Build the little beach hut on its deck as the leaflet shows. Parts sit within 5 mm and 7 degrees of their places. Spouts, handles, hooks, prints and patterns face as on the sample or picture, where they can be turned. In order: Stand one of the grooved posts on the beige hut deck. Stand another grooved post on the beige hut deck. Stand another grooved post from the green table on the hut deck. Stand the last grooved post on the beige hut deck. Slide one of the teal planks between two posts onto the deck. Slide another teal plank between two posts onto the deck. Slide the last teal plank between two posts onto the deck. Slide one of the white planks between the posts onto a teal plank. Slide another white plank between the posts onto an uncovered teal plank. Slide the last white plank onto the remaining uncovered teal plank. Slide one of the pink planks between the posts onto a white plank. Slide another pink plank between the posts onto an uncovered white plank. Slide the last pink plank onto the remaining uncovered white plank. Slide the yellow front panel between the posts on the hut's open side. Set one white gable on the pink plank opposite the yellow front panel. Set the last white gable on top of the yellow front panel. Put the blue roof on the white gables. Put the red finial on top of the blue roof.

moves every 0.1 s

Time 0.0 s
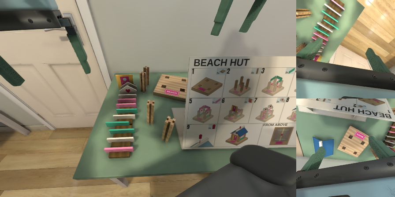C544 R559516337501600500407501462110e607486281 L452529295499600499407499462110e402499242 E478543

hold
R500498500 L500498500
R500495499e500495499 L500495500e500502503
R500490499e500489498 L500490499e500501505
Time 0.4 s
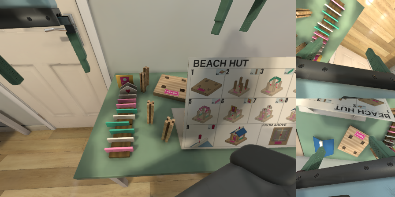C544 R559516337501600500407501462110e607486281 L452529295499600500407499462110e402501243 E478543

R500486499e500484498 L500486499e501497505
R500482499e499481497 L500482499e502492504
R500479500e498479497 L501479500e503489503
R500476500e497478497 L500476500e505487503
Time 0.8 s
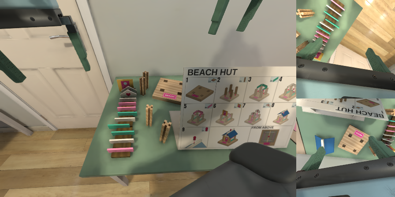C544 R558516339500600500407501462110e605487282 L451528297500600500407499462110e402506247 E478543

R500474500e497477497 L500475500e505485502
R500476500501500500500e498478497 L500477500e504484501
R500479500e499479498 L500479500501500500500e503484500
R501481500e498480498 L500480500e503483499
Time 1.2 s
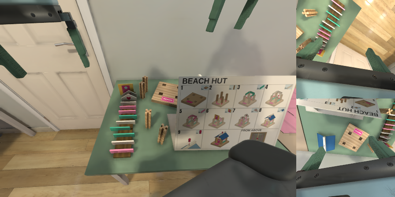C544 R557515342500600501408501462110e603487284 L450528300499600500407500462110e402509250 E478543

R500481501e498481499 L500481500e503483499
R500480500e498481499 L500481500e503481499
R500480500e498480498 L500481500e503480498
R500482500e498481499 L500481500e503480498
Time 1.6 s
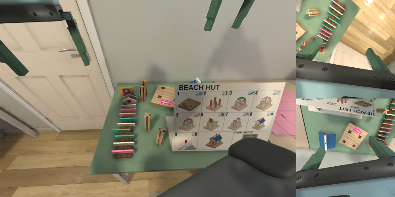C544 R556515344500600501408501462110e601486285 L449527302499600500407500462110e403509251 E478543

R500482500e499481499 L500482500e503481498
R500480500e498480499 L500480500e503480498
R500479500e498480499 L500479500e503479498
R500479500e498480499 L499479500e503479498
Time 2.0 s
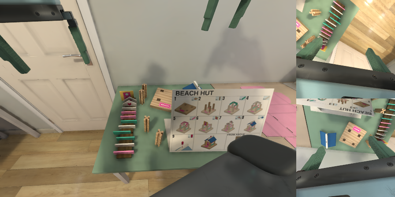C544 R555515346500600501407501462110e599487287 L448527304499600500407500462110e403509252 E478543

R500478500e498479498 L500479500e503479498
R500478500e498478498 L500478500e504478498
R501479500e499479498 L500478500e504478497
R501479500e499479498 L500478500e503478497
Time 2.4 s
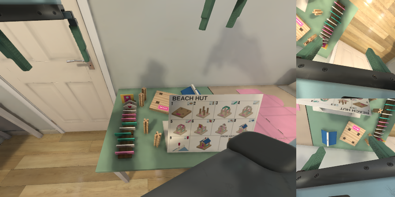C544 R554515349500600502408501462110e597487289 L447527307499600500407500462110e403509254 E478543

R500479499e499479498 L500480500500500501500e503479497
R500479499e499478497 L500479499e503479497
R500479500e499478497 L500480499e503480497
R500478500e498477497 L500478500e504478496
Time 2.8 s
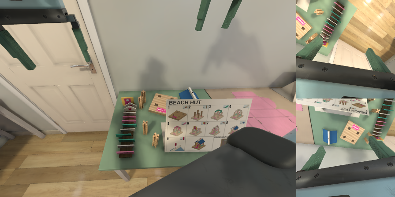C544 R552516352500600502408501462110e595488292 L445529310499600500407499462110e403511257 E478543

R500479500e498477497 L500479501e505479496
R500481501e498478498 L500480500e504480496
R499485501e498479498 L500485500e503482495
R499490501e499482498 L500490501e503484495
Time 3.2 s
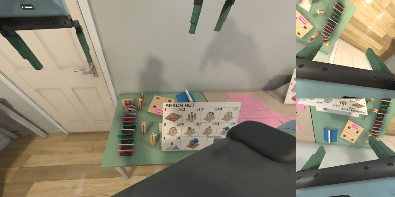C544 R550520359501600502408501462110e592490297 L443532316499600500407499462110e403513261 E478543

R500495502499500500500e499489500 L499495502499500499500e503490497
R500500502 L499501502
R499501502 L500502502
hold
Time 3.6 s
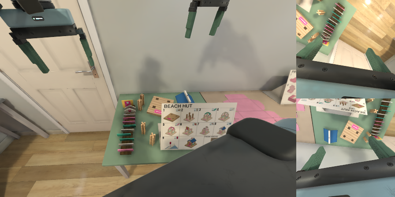C544 R549523361501600500408501462110e590490299 L442536319500600499407499462110e403514262 E478543

hold
hold
R502495499 L500492499500501500460
R504495498 L501488500500503500460e505489498
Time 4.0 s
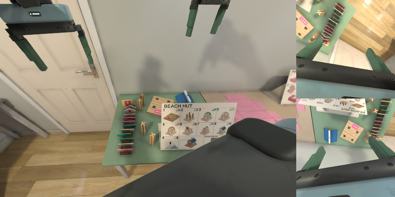C544 R549521361501600501408501462110e590490299 L442533319500600499407499463103e403513262 E478543

R510508493 L509489500501506500460e508486497
R517525487 L517495498501509500460e509486498
R523536483 L527513498500511500466e507489497
R525540481 L535531498500511500500e507493500
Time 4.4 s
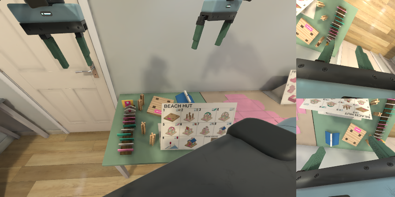C544 R557533355501600500408501462110e601493295 L451536319500600500403500477048e406507261 E478543

R525541479 L537540498500510500500e507503506
R525540477 L536540498500511500500e508511511
R526539476 L536540498500511500500e511514514
R527538475 L537540498501510500500
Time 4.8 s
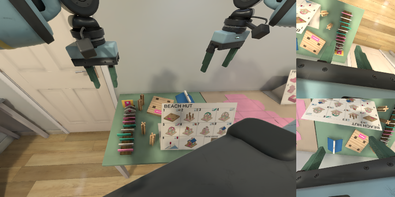C544 R569551345501600500407501462110e619506289 L467554317499600500400499493048e411511265 E478543

R530537474 L537540498501510500500
R529534475 L536538499500511500500
R523534479500500499500 L532536499500510500500
R518532485500500499500 L527531499500508500500
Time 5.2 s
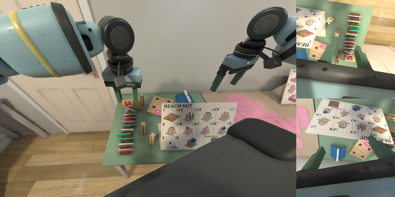C544 R581567335501600501408501462110e633531283 L482571317499600500400499508048e418519272 E478543

R513532489 L526529499500508499500
R507536494e502559499 L531534499500509499500
R504536498e500536496 L535540498500510500500
R503527499e501518494 L534542498501511500500
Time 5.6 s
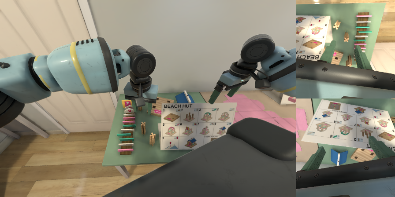C544 R584582332501600500408501462110e635556283 L496587316499600500403499523048e428527277 E478543

R501517499e501510496 L531546498500511500500
R500504500501501500500e501502497 L524545499501511500500
L517552499500511500500
L510552500501511500500
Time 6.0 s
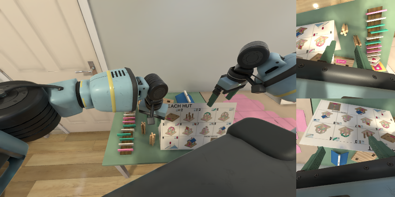C544 R584585333501600501407501462110e635559282 L505609316499600500408499539048e437540281 E478543

L504552500501511500500
L501547500500509500500
L500539500500507500500
L500527500500505499500
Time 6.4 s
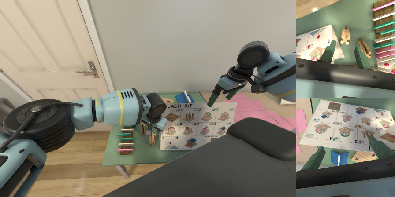C544 R584585333501600501407501462110e635559282 L506628316499600500414499551048e440552281 E478543

L500516500
L499507500501501500500
hold
hold
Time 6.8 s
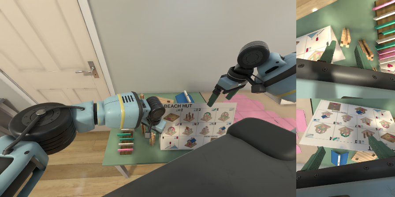C544 R584585333501600501407501462110e635559282 L506631316500600501415499552048e440555281 E478543

hold
L500503501499499500500
L501507501
L501514500
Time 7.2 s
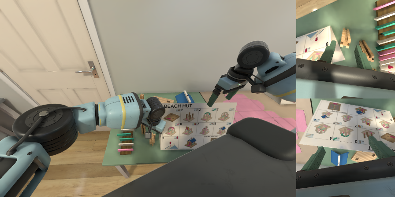C544 R584585333501600501407501462110e635559282 L506633316500600500414500551048e441556281 E478543

L501519500e505508500
L500521500
L500520500
L500515500
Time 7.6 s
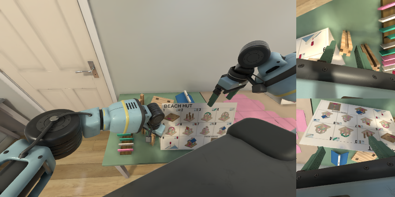C544 R584584332501600501407501462110e635559282 L506642316500600500414500551048e443560280 E478543

L500510500
hold
hold
hold
L500500500499500500460
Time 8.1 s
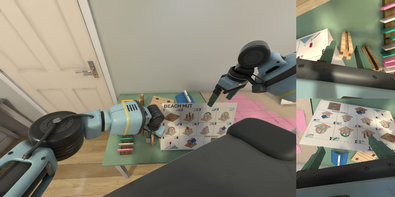C544 R584584332501600501407501462110e635559282 L506644316500600500414500551048e443562280 E478543

L500500500499500500460
L500500500500500500460
L500500500501500500469
hold
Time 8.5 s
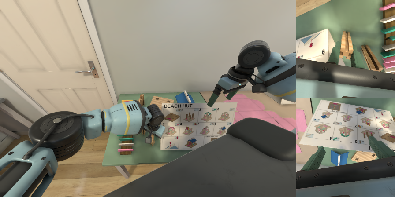C544 R584584332501600501407501462110e635559282 L507644316500600500414500551025e443562280 E478543

hold
hold
hold
L500494500
L499487500
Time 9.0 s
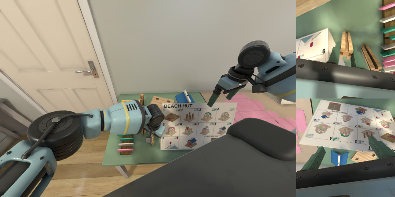C544 R584584332501600500407501462110e635559282 L506642316500600500414500551024e443562280 E478543

L494478501
L486473503499500500500
L470477506e473482500
L455485508e463484497
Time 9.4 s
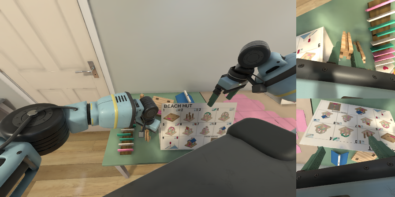C544 R584584332501600501407501462110e635559282 L497632318500600500414500551024e435555280 E478543

L448489510e459488494
L448490510
L449489509
L449489509
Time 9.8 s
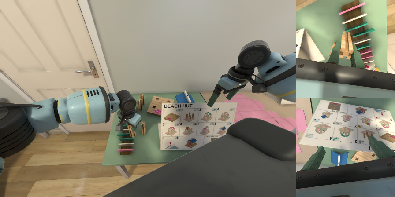C544 R584584332501600500407501462110e635559282 L474627322500600500414500551024e418551277 E478543

L449490509
L449490510e470491487
L450489510e473490486
L449489510e475493486
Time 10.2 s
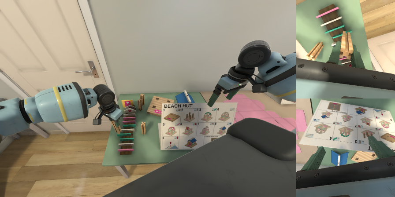C544 R584584332501600501407501462110e635559282 L451623326500600499414500551024e404548271 E478543

L448489510e476494485
L451493509e480497487
L462503508e487503491
L476516504e494509495
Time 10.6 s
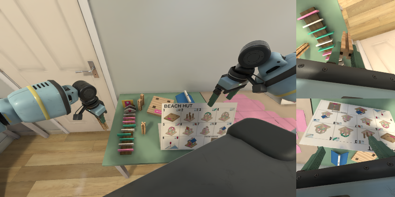C544 R584584332501600501407501462110e635559282 L433622329500600499414501551024e396547265 E478543

L488519502
L496514501
hold
hold
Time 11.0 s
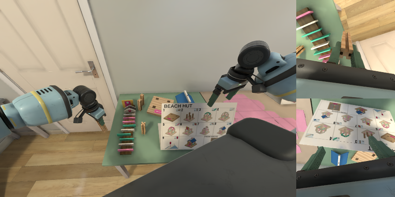C544 R584585332501600500407501462110e635559282 L431627330500600499414500551024e395550265 E478543

hold
L500501500
hold
B501498497
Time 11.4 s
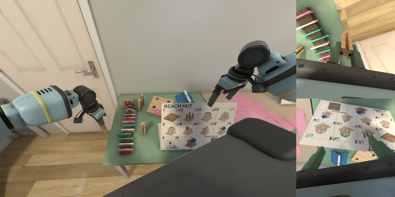C544 R584584332501600501407501462110e635559282 L431628330500600499414500551024e395550265 E478543

L501499500 B503493492
B506488486
B508483481
B509479475
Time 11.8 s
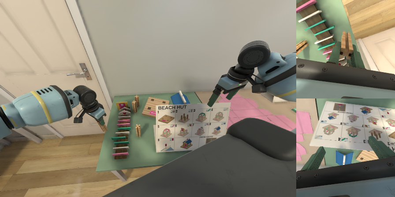C544 R584584332501600501407501462110e634559282 L431627330500600499414500551024e394550263 E478543

B511476471
B513472467
B514469463
B514466460
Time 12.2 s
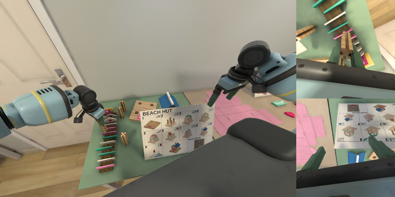C544 R584584332501600501407501462110e633559283 L431627330500600499414500551024e393550262 E478543

B515464458
B516463457
L500500500501500500500 B516463456
B516463455
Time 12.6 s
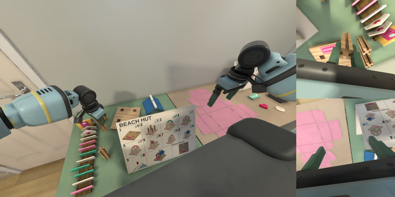C544 R584585332501600501407501462110e633559283 L431627330500600500414500551024e393550261 E478543

B516463456
B516464458
B515467461
B513470464
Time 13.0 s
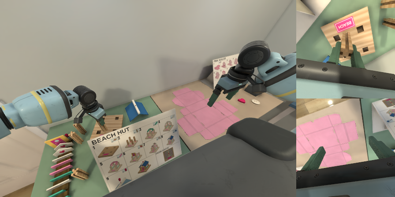C544 R584585332501600500407501462110e633559282 L431627330500600500414500551024e393550262 E478543

B512472467
B511476471
B509480476
B507484481
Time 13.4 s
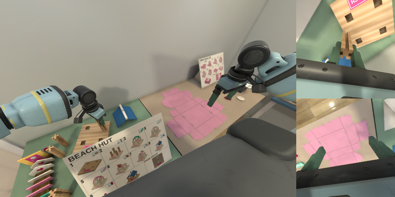C544 R584585332501600500407501462110e634559282 L431627330500600500414500551024e394550263 E478543

B505488486
B503493492
hold
hold
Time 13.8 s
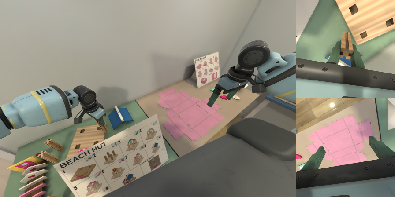C544 R584585332501600500407501462110e635559282 L431627330500600500414500551024e395550265 E478543

hold
E512498
E538493
E569487
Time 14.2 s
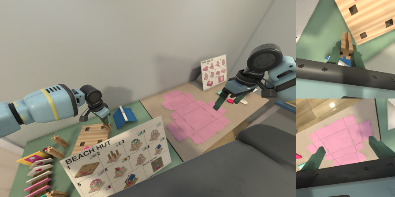C543 R592585325501600500404501470110e639559270 L440628335500600500419500559024e398551274 E483542

E590482
E591482
E570486
hold
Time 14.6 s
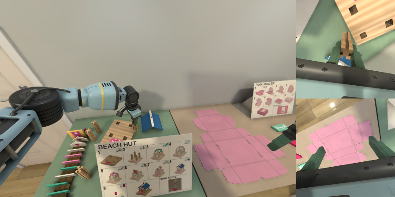C539 R620586286501600500400501506110e645560218 L481629349500600500445500583024e421552306 E503538

hold
hold
hold
hold
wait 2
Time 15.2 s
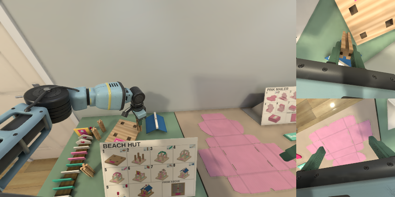C538 R622587281501600500400501509110e644561213 L485629349500600500447500585024e423552308 E505538

L500497500500498500500
L500493500500496500500
L500487500500493500500
L499483501500490500500
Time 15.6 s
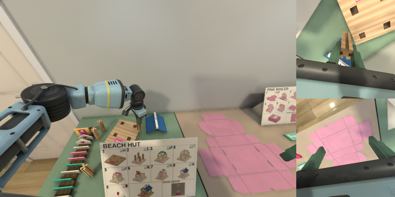C538 R622587281501600500400501509110e644561213 L485625349500600500441500581024e423551308 E505538

L496486507500487500500
L492492513500485500500
L488500519500484500500
L485506523500483500500
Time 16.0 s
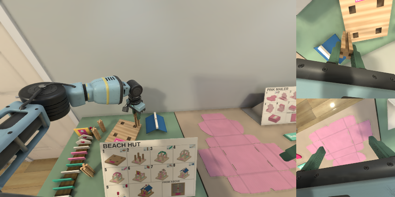C538 R622587281501600500400501509110e644561213 L481623356500600500424500565024e423550308 E505538

L485510524500483500500
L485511523500483500500
L488514519500483500500e509508501
L492519513500484500500e509509501
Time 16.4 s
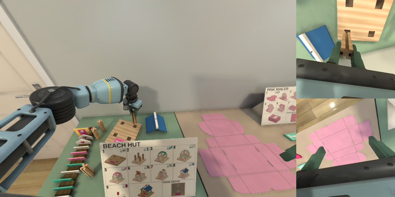C538 R622586281501600500400501509110e644561213 L475629365500600499409500542024e426554308 E505538

L496521507501486500500e507511500
L499519502501489500500
L500515500500493500500
L499512500
